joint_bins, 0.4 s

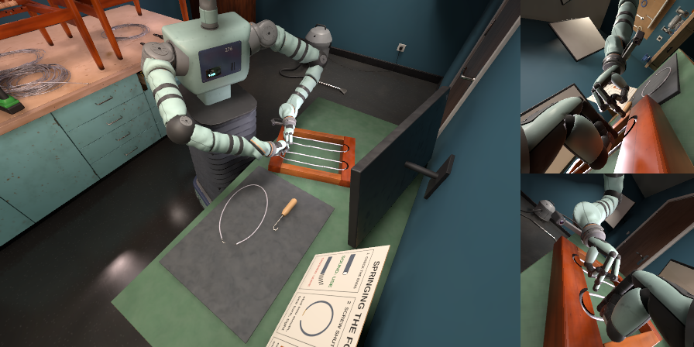R joints 76 29 -98 86 -33 13 96, 409 99 60, -2 37 -93, 1 93 37, 0, tips 18 37 67, 15 39 104, 5 36 63. L joints 34 64 -85 119 -55 -51 136, 389 145 54, 55 -37 -75, -62 43 -66, 0, tips 18 -37 68, 15 -38 104, 5 -37 62. Torso joints 261. Base. Camera 988 -448 834, -53 39 -76, 58 82 1

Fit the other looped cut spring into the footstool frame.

188 113 64 166 195 33 195 0 128 128 128 128 128 128 128 128 128 126 125 128 122 122 129 132 0 128 128 128 128 128 128 128 128 128 128 128 128 128
